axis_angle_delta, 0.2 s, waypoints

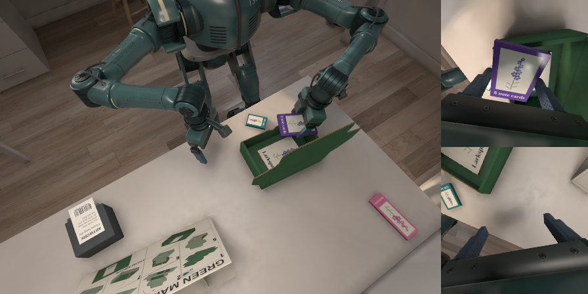R 451 -228 147, 12 13 -98, 73 -69 0, 108. L 480 72 111, -6 -15 -99, 94 -33 0, 82. Base. Camera 774 -314 836, -39 15 -91, 39 92 -2

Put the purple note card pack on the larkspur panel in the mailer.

right position: 0.0 0.0 0.0; rotation: 0.97 0.26 0.03 0.1
left position: 3.8 -6.7 -0.3; rotation: -0.01 -0.01 1.00 21.9; gripper: 7.3
base: 0.0 0.0 0.0
